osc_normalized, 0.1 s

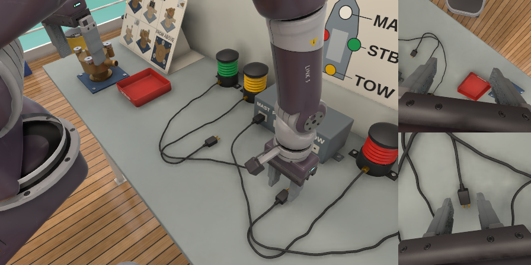R 365 -429 930, 0 1 -100, 41 91 1, 43. L 349 37 1188, 0 0 -100, 0 100 0, 94. Base. Camera -13 -471 1459, 61 39 -69, 46 -88 -10

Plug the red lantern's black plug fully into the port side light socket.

[-0.001, -0.002, -0.055, -0.005, 0.001, 0.007, 0.09, 0.000, 0.000, 0.000, 0.000, 0.000, 0.000, -1.00, 0.000, 0.000, 0.000]
